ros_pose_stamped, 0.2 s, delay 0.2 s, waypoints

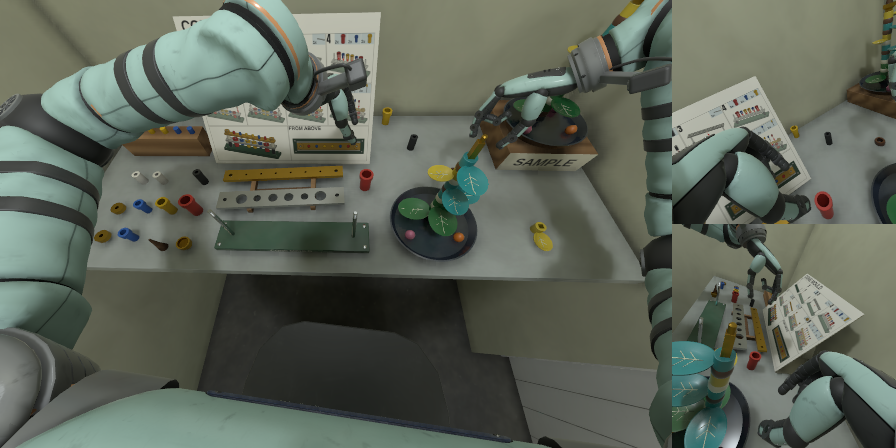R 522 -212 183, -28 17 -94, 52 86 0, 21, tips 12 16 104, 13 63 106, 5 36 62. L 498 24 204, 1 -42 -91, -100 -1 0, 21, tips 13 -16 105, 13 -63 105, 5 -36 62. Base. Camera 180 8 466, 45 8 -89, 12 -99 -3
right_pose: {position: {x: 0.5224, y: -0.2115, z: 0.1828}, orientation: {x: -0.265, y: -0.950, z: -0.046, w: 0.160}}
right_gripper: {position: 0.0207}
right_thumb: {thumb_x: 0.0122, thumb_y: 0.0163, thumb_z: 0.1042}
right_index: {index_x: 0.0127, index_y: 0.0628, index_z: 0.1058}
right_middle: {middle_x: 0.0053, middle_y: 0.0364, middle_z: 0.0623}
left_pose: {position: {x: 0.4979, y: 0.0241, z: 0.2040}, orientation: {x: 0.693, y: -0.688, z: 0.154, w: 0.152}}
left_gripper: {position: 0.0206}
left_thumb: {thumb_x: 0.0129, thumb_y: -0.0163, thumb_z: 0.1047}
left_index: {index_x: 0.0126, index_y: -0.0627, index_z: 0.1052}
left_middle: {middle_x: 0.0049, middle_y: -0.0364, middle_z: 0.0624}
base: {forward: 0.0000, left: 0.0000, turn_left: 0.000}

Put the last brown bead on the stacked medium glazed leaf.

right_pose: {position: {x: 0.5565, y: -0.2310, z: 0.1433}, orientation: {x: -0.288, y: -0.944, z: -0.048, w: 0.154}}
right_gripper: {position: 0.0214}
right_thumb: {thumb_x: 0.0123, thumb_y: 0.0155, thumb_z: 0.1042}
right_index: {index_x: 0.0127, index_y: 0.0627, index_z: 0.1057}
right_middle: {middle_x: 0.0053, middle_y: 0.0362, middle_z: 0.0624}
left_pose: {position: {x: 0.4983, y: 0.0246, z: 0.2039}, orientation: {x: 0.691, y: -0.691, z: 0.149, w: 0.150}}
left_gripper: {position: 0.0215}
left_thumb: {thumb_x: 0.0128, thumb_y: -0.0165, thumb_z: 0.1046}
left_index: {index_x: 0.0125, index_y: -0.0619, index_z: 0.1051}
left_middle: {middle_x: 0.0049, middle_y: -0.0365, middle_z: 0.0627}
base: {forward: 0.0001, left: -0.0001, turn_left: 0.000}
